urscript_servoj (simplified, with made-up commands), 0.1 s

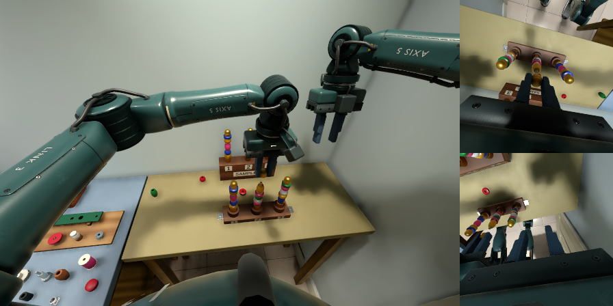R joints 112 30 -108 74 -65 99 28, 510 -199 1062, -20 -4 -98, 21 -98 0, 33. L joints 89 6 -84 85 -91 96 -89, 440 -46 989, 0 0 -100, -21 98 0, 19. Torso joints 393. Base. Camera 113 9 1330, 75 8 -65, 11 -99 0
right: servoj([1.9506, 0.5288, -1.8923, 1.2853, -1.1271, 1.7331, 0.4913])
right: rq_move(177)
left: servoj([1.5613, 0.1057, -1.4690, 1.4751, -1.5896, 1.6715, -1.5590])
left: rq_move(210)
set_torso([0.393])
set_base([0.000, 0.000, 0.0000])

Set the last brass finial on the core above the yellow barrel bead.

left: servoj([1.5326, 0.1093, -1.4917, 1.4801, -1.6144, 1.6441, -1.5590])
left: rq_move(255)
set_base([0.000, 0.000, 0.0004])
